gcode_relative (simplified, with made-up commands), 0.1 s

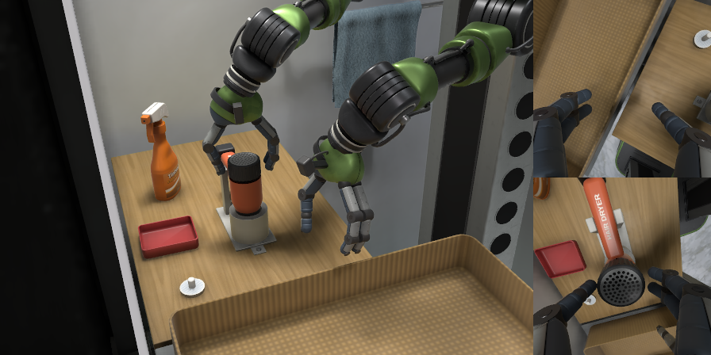R 520 107 162, -5 1 -100, -97 24 5, 71, tips 0 -44 145, 12 43 147, -12 43 147. L 463 329 133, 25 23 -94, 29 -95 -15, 83, tips 0 51 146, 12 -50 146, -12 -50 146. Base. Camera 805 982 677, -30 -81 -51, -93 38 -5

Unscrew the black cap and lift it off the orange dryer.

T1 G91 G1 X0.0 Y0.0 Z0.0 A0.0 B-0.1 C-11.5 S71.6
T2 G91 G1 X0.0 Y0.0 Z0.0 A0.0 B0.0 C0.0 S83.4
